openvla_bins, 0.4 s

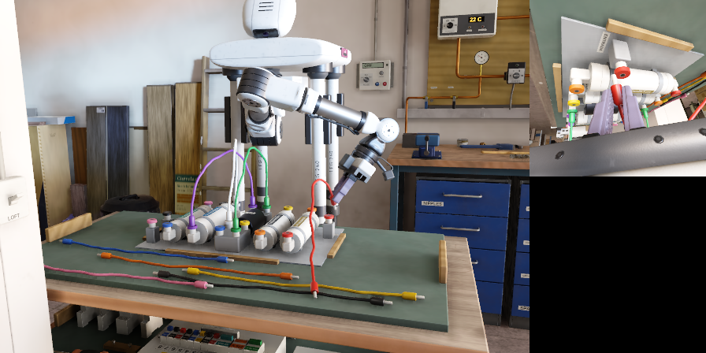R 192 56 1314, -58 81 1, 23 17 -96, 13. Base. Camera 429, -2 -98 -18

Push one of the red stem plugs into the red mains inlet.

121 130 120 120 149 171 1 128 128 128
